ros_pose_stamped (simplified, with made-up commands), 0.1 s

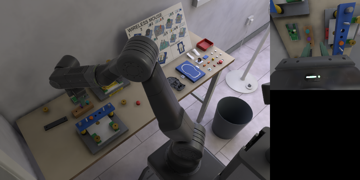R 529 236 120, -1 0 -100, -100 -1 1, 33. Base. Camera -125 396 945, 51 -38 -77, -62 -79 -2
pose: {position: {x: 0.5293, y: 0.2363, z: 0.1197}, orientation: {x: 0.710, y: -0.704, z: -0.003, w: 0.004}}
gripper: {position: 0.0333}
base: {forward: 0.0000, left: 0.0000, turn_left: 0.000}

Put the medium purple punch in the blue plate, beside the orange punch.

pose: {position: {x: 0.5558, y: 0.2345, z: 0.0986}, orientation: {x: 0.710, y: -0.704, z: -0.001, w: 0.002}}
base: {forward: 0.0001, left: -0.0001, turn_left: 0.000}
